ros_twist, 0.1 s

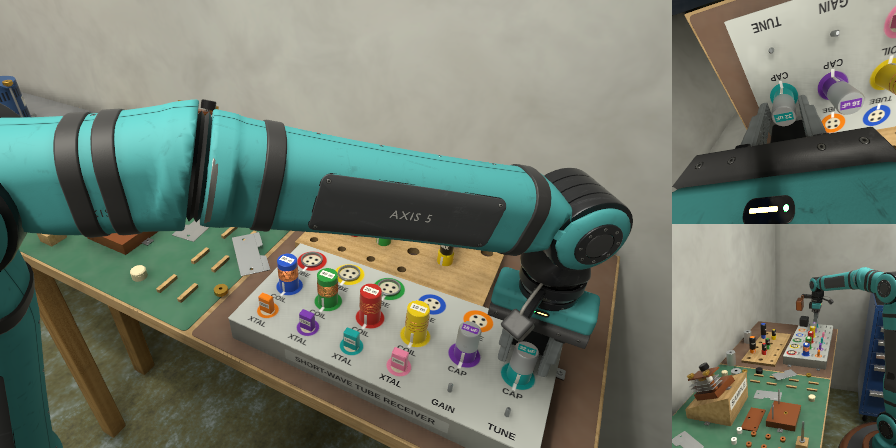R 637 -377 85, 0 0 -100, -29 96 0, 40. Camera 187 -498 598, 55 58 -59, 72 -69 -1

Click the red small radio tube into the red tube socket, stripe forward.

twist: {linear: {x: -0.001, y: 0.000, z: 0.093}, angular: {x: 0.00, y: 0.00, z: 0.00}}
gripper: {position: 0.040}
